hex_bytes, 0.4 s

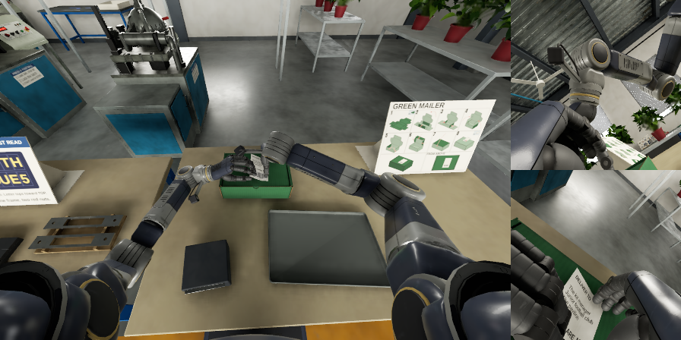R 40 501 442, -1 100 3, -1 -3 100, 72, tips 16 2 124, 21 89 125, 4 88 124, -13 92 122, -27 90 109. L -17 479 376, 93 38 1, -38 93 0, 23, tips 12 -24 124, 21 -62 126, 4 -62 125, -12 -63 121, -28 -64 109. Base. Head 0 50. Camera 1378, 0 77 64, 100 0 0

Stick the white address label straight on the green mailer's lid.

8077FB7FD8008008004258008008008008117FE800800800800800800800800800890825796800800800D198027D17FE8038037F4800800800800800800800800800800800800800800
